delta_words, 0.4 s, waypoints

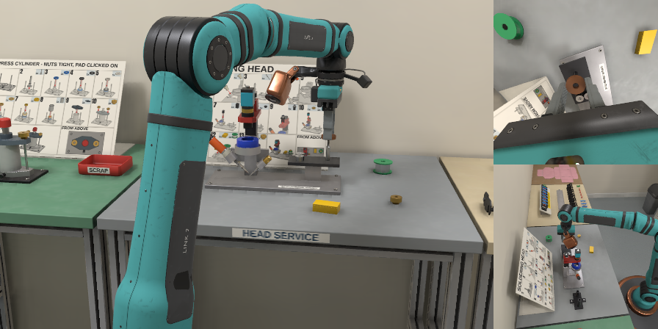R 202 338 1416, 0 100 0, -25 0 -97, 35. Camera 468, 0 28 96, 100 0 0

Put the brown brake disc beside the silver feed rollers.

R down 30 close 10
